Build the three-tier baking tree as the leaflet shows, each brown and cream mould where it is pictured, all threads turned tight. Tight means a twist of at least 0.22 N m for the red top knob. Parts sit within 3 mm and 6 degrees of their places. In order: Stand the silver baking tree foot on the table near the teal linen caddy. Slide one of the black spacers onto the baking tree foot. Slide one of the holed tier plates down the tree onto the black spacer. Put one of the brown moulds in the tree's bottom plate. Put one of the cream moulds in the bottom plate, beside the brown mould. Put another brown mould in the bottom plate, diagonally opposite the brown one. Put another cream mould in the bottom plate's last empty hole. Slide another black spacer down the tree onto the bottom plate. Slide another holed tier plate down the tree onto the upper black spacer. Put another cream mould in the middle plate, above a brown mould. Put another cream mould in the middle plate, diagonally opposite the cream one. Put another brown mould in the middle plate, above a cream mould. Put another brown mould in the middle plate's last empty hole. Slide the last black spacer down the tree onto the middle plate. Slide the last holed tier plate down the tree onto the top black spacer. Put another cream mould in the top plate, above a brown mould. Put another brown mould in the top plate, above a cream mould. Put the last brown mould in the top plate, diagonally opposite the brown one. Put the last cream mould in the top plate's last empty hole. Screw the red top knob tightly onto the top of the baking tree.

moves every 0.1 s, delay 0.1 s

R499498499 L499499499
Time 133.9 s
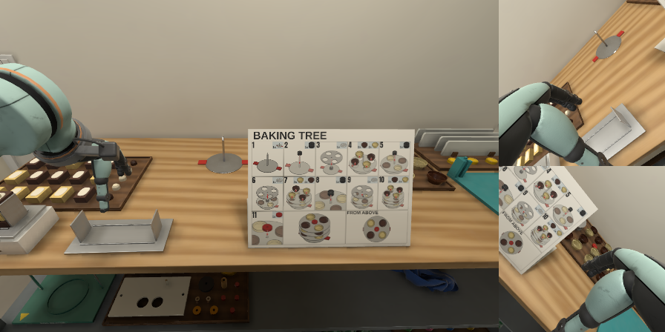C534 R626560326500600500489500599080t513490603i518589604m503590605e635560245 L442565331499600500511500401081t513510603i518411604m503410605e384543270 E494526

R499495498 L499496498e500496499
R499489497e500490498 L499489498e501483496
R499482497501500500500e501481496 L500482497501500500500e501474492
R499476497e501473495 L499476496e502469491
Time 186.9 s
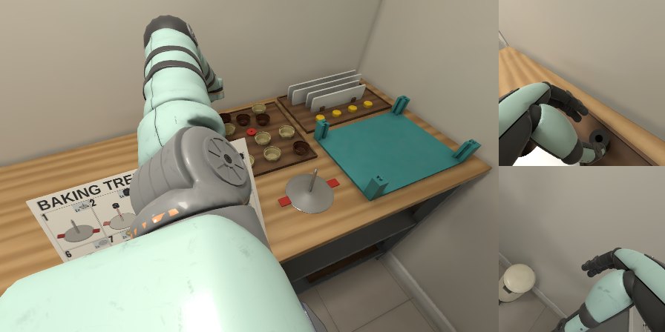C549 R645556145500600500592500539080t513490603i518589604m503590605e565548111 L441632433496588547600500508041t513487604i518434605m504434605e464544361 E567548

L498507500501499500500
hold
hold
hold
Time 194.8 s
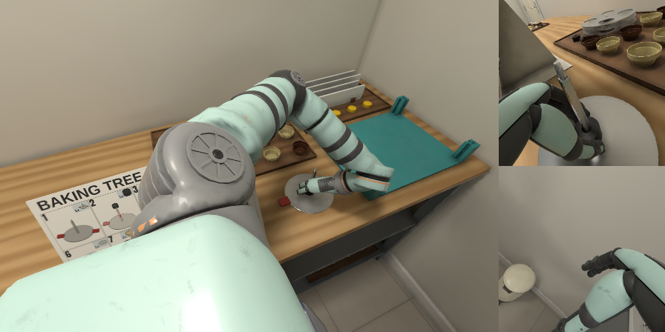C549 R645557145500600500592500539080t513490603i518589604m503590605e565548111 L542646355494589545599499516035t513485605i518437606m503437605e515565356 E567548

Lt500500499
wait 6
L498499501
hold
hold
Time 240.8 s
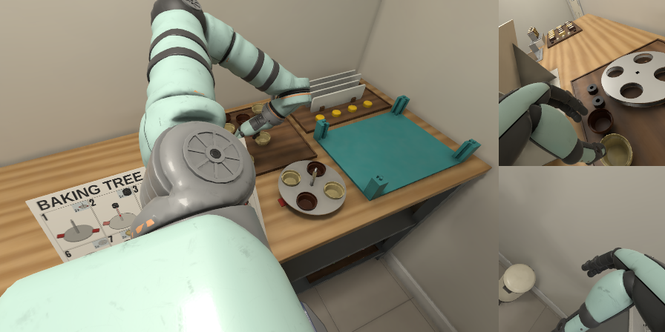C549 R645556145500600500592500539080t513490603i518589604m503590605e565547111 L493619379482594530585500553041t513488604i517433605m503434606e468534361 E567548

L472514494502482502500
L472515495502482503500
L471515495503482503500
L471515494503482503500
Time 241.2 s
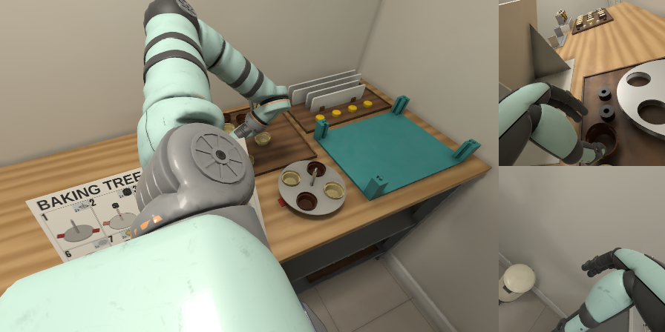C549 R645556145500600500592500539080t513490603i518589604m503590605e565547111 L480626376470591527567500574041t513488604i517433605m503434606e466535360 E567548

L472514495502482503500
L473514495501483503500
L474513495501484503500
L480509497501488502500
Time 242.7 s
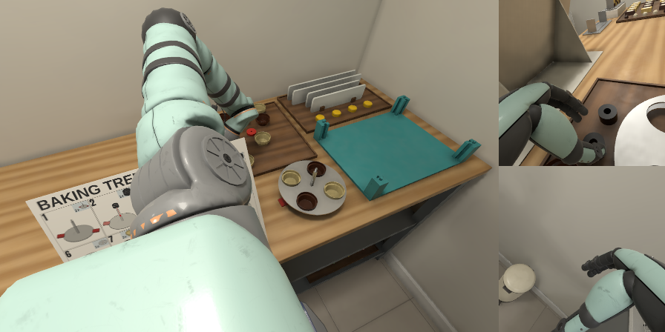C549 R645556145500600500592500539080t513490603i518589604m503590605e565547111 L462636372454588515532500595041t513488604i517434605m503434606e464539360 E567548

hold
L499504500
L499510500
L499515500
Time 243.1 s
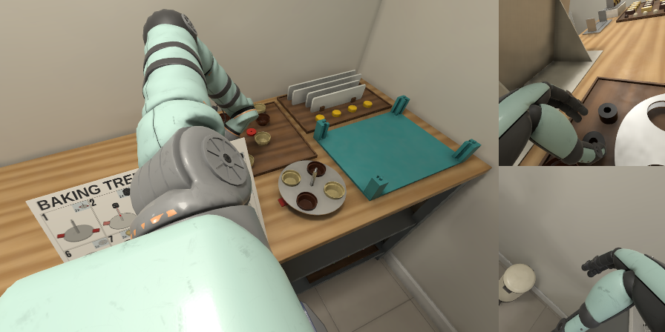C549 R645556145500600500592500539080t513490603i518589604m503590605e565547111 L462638373454587515532500595041t513488604i517434605m503434606e464540361 E567548

L499518500t500498500i500503500m500503500
L500516500t500495500i500505500m500505500
L500512500i500505500m500506500
L499505499t500496500i500505500m500506500
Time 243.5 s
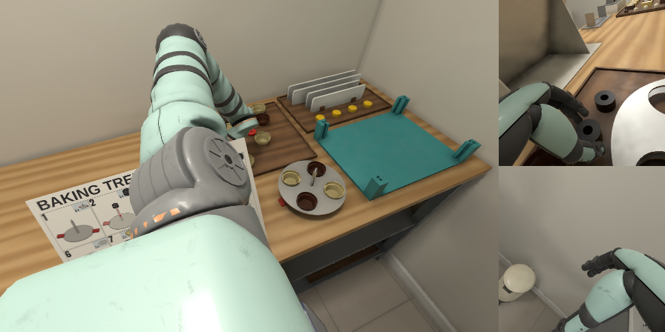C549 R645556145500600500592500539080t513490603i518589604m503590605e565547111 L462645373454587515532500595035t513485604i517437605m503437606e467545362 E567548

L499500499t500496500i500505500m500506500
Li500505500m500505500
Lt500496500i500505500m500506500
Lt499500500i500501500m500501500
Lt500495499i500502499m500502499
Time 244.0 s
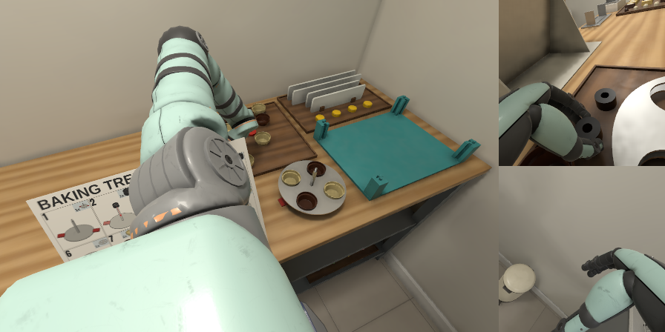C549 R645556145500600500592500539080t513490603i518589604m503590605e565547112 L462646373454588515532500595027t513482605i517443606m504443606e468546362 E567548

L499499501t500493499i500503499
L499493501i500504499m500503499
L500485500
L506473500500502500500t500496499i500503499
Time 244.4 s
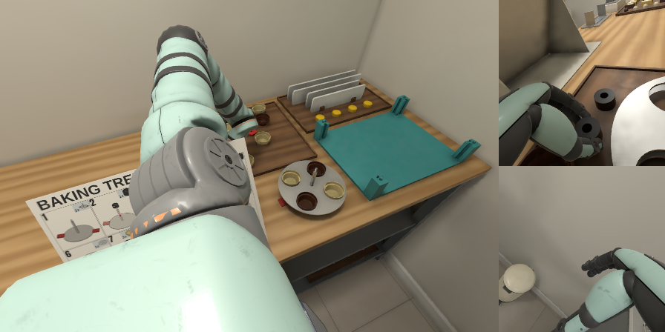C549 R645556145500600500592500539080t513490603i518589604m503590605e565547111 L462645373454588515532500595026t513481604i518443605m504443605e467545362 E567548

L513463502500505500500
L525462504500509500500t500495499
L536464505500512501500t501494499i500503500
L542469507500515501500t501493499
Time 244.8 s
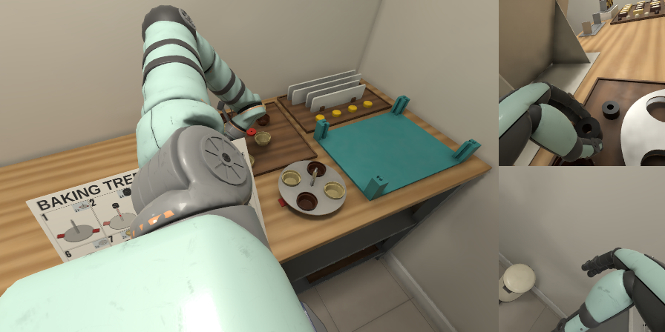C549 R645556145500600500592500539080t513490603i518589604m503590605e565547111 L469631374456588519540500592026t513482604i518444605m504443605e464537360 E567548

L546474508500516500500e519497504
L548477507500517500500
L549478506500518501500
L548480502500518501500
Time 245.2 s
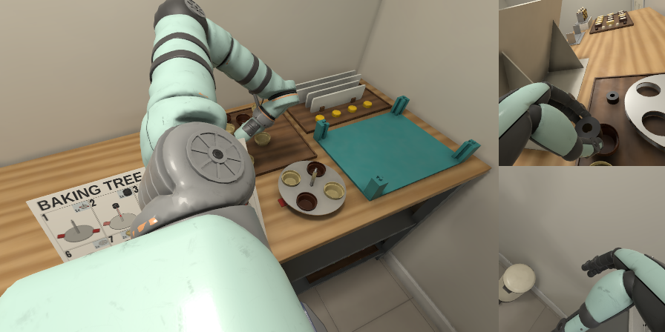C549 R645556145500600500592500539080t513490603i518589604m503590605e565548111 L488620378462588529560500580025t513481604i518443606m504443605e471536361 E567548

L548482496500518500500
L547486489500518500500
L544490483500518500500
L542493476501518500500t500495499
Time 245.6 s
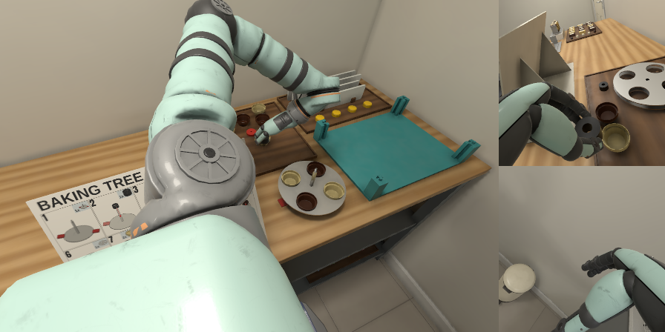C549 R645556145500600500592500539080t513490603i518589604m503590605e565548111 L510613377471588538580500560025t513481604i518443606m504443605e484537363 E567548

L541496471501518500500
L540499469500518500500
L539501468499518500500t500494499
L535506471499516499500
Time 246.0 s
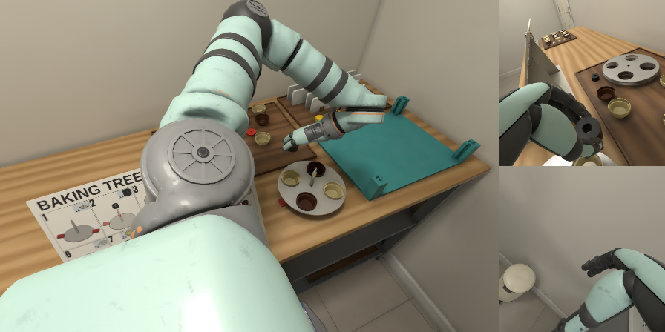C549 R645556145500600500592500539080t513490603i518589604m503590605e565548111 L529611365482587546593500536026t513481604i518443606m504443605e499538362 E567548

L528510477500513499500
L516512486500508500500
L506511494
L501506499499501499500
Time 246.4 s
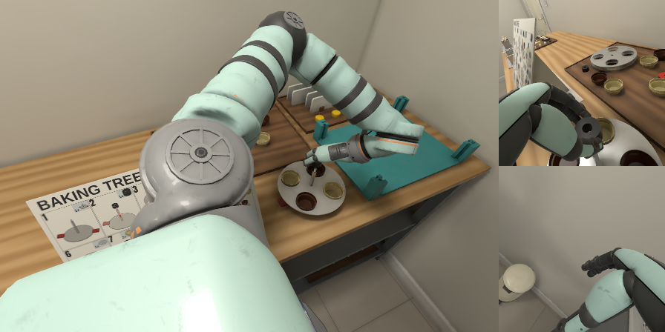C549 R645557145500600500592500539080t513490603i518589604m503590605e564548111 L542615355491587548599501517025t513481604i518443606m504443605e512541359 E567548

L499502500t500495499
hold
hold
L498501500i500502499
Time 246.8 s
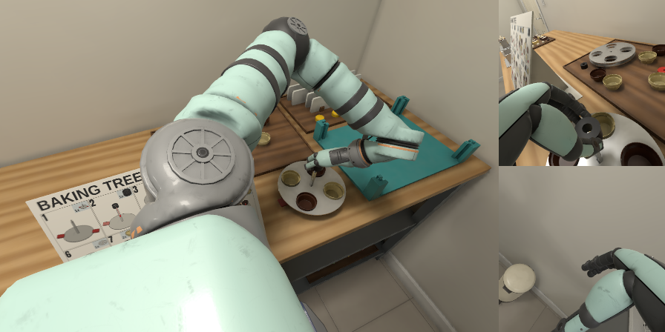C549 R645556145500600500592500539080t513490603i518589604m503590605e565548111 L543617355492588548599500516026t513481604i518443606m504443605e513543358 E567548

L497504500
L497507500
L498509501
L499510501
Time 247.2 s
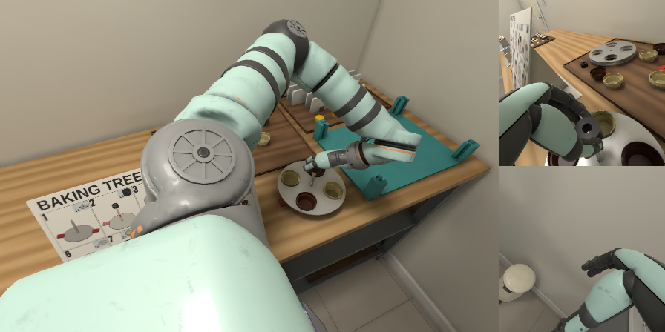C549 R645557145500600500592500539080t513490603i518589604m503590605e565548111 L542619355492588548599500516026t513481604i518443605m504443605e513544358 E567548

L499511500
L498516500
L498522500
L499525500
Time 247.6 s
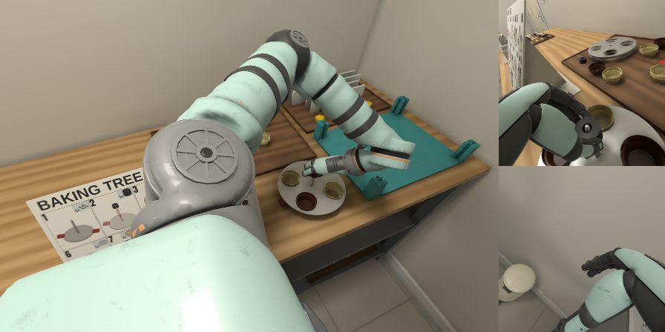C549 R645557145500600500592500539080t513490603i518589604m503590605e565548111 L542626355492588548599500516026t513481604i518443605m504443605e514548358 E567548

L499526500t500494499i499503499
L499520500i499504499
L499511500t500495499i500503499
L498504500t500498500i500501500m500501500
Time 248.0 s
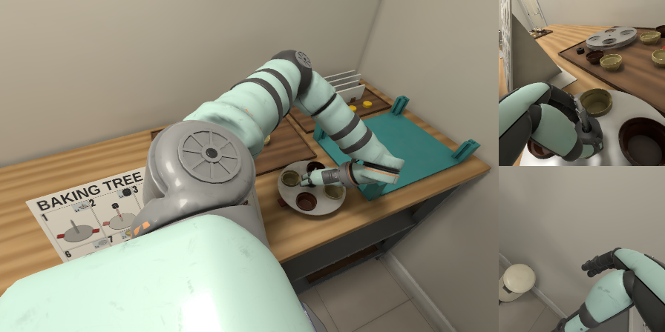C549 R645556145500600500592500539080t513490603i518589604m503590605e565548111 L542637355492588548599501516025t513481604i517443605m504443605e516556356 E567548

Lt500501500i501499500m500499500
L499499500t500501500i500498500m500498500
Lt500502500i500498500m500498500
Lt500502500i500497500m500497500
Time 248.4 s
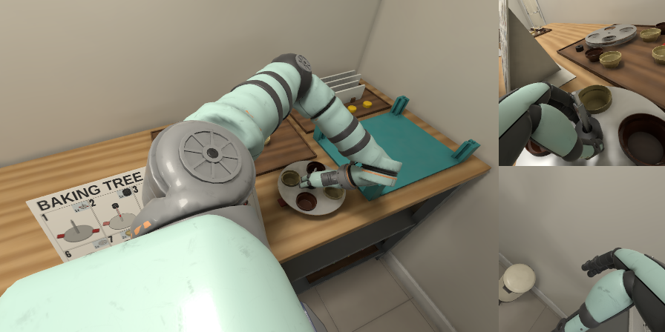C549 R645556145500600500592500539080t513490603i518589604m503590605e565548111 L542638355492588548599500516028t513483604i518442605m504442606e517557356 E567548

Lt500504500i500495500m500494500
Lt500502500i500495500
hold
hold
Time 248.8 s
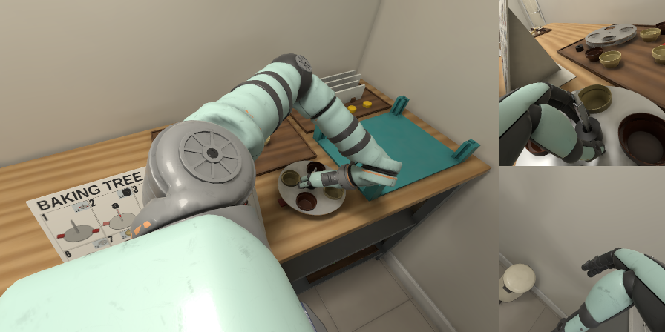C549 R645557145500600500592500539080t513490603i518589604m503590605e565548111 L542638355492588548599500516036t513486604i518437605m504437606e517557356 E567548

hold
hold
L499493501
L498485502499500500500t500502500i500498500m500498500
L491477506498497500500t500508500i500492500m500492500
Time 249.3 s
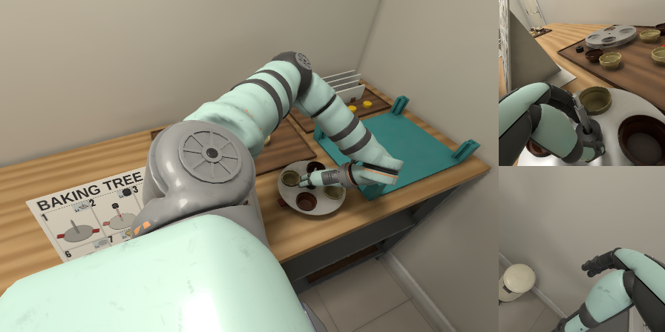C549 R645557145500600500592500539080t513490603i518589604m503590605e565548111 L542636355492588547599500516038t513486604i518436605m504435606e516556357 E567548

L483473513497495499500t500513500i500487500m500487500
L472479522496491499500t500517500i500484500m500484500
L462488530494488499500t500517499i500486500m500484499
L458495534493486499500
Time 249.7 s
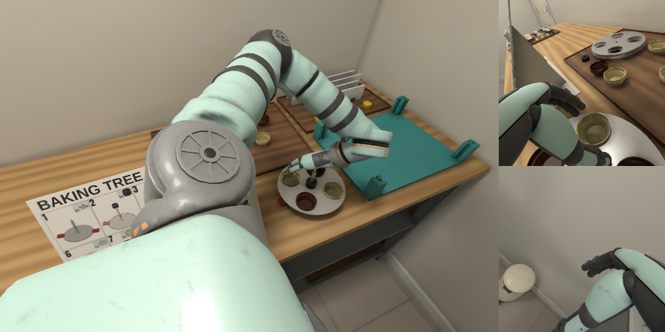C549 R645557145500600501592500539080t513490603i518589604m503590605e565548111 L533627362489590542597500526068t513501605i518420605m503420606e506548361 E567548

L457498534493486499500i500494499
L456500532494486498500m500498500
L455501529494486497500
L454502526494486497500
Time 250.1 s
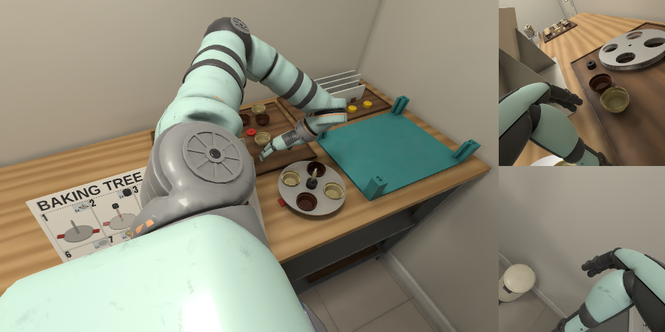C549 R645556145500600500592500539080t513490603i518589604m503590605e565548111 L514627375484594529589501546081t513509604i518412605m503412605e488544364 E567548

L452503524494486497500
L451505522495487496500
L451505520495487496500
L450506518495486496500
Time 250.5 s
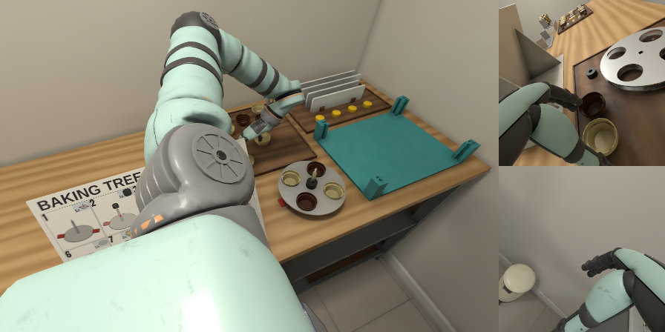C549 R645556145500600500592500539080t513490603i518589604m503590605e565548111 L493629386485597517577501564081t513509604i518412604m503412605e474541363 E567548

L450507517495486495500
L450506517496487495500
L449506516496487495500
L449507516496487495500
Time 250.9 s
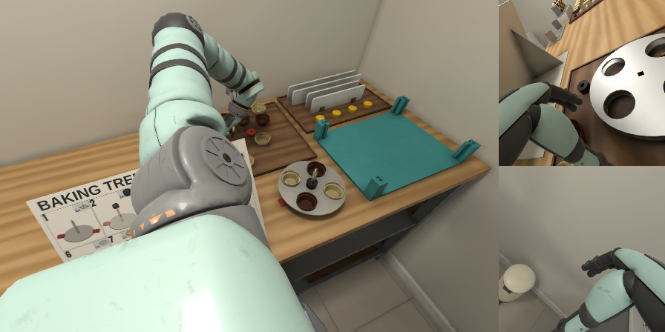C549 R645556145500600500592500539080t513490603i518589604m503590605e565548111 L471633393489599507562501579081t513509604i518412604m503412605e467541361 E567548

L450507515496487495500
L455505514497488495500
L462504512498490495500
L473503508499493497500
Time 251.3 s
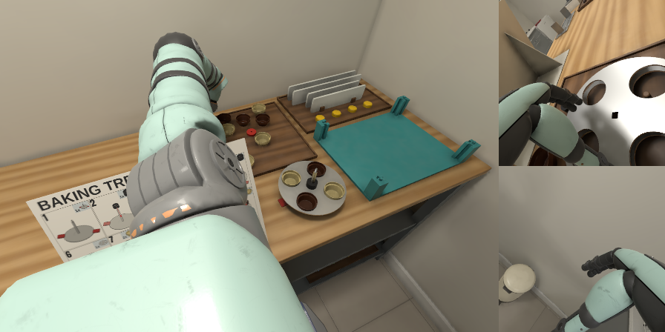C549 R645556145500600500592500539080t513490603i518589604m503590605e565548111 L451636399497600499545502589081t513509604i518412604m503412605e465549361 E567548

L484501504500496499500
L493500502
L498499500
hold
